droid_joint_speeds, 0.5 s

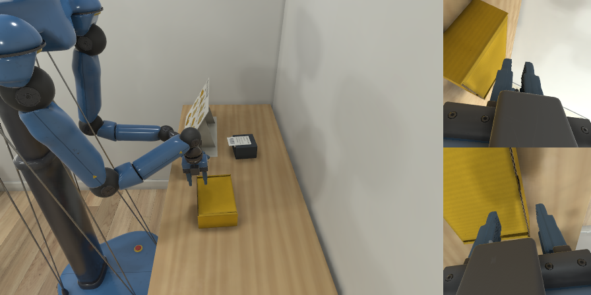R joints -28 10 100 2 -104 117, 459 -3 117, 7 7 -99, -100 -3 -7, 50. L joints 4 -19 104 71 -39 22, 487 111 137, 80 -54 -27, 32 -1 95, 16. Torso joints 753. Base. Camera 525 -872 903, 3 81 -58, 100 -3 0

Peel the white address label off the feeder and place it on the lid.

[-0.16, -0.04, 0.05, -0.34, 0.14, -0.60, 0.68, 0.33, 0.19, 0.39, -0.59, -0.97, 0.60, 0.61, 0.000, 0.000, 0.000, 0.000]
